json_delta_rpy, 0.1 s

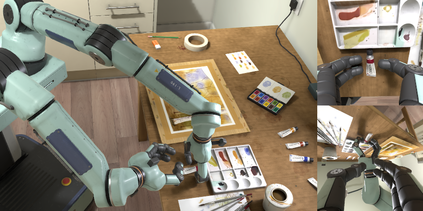R 749 83 184, 15 85 -50, -95 27 17, 19, tips 0 -22 176, 15 20 178, -15 20 178. L 780 212 9, 0 0 -100, 68 -73 0, 37, tips 0 31 158, 15 -28 160, -15 -28 160. Camera 1010 -501 1077, -33 61 -72, 85 52 4

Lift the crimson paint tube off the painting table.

{"left": {"position": {"x": 0.0, "y": 0.1, "z": -2.7}}}
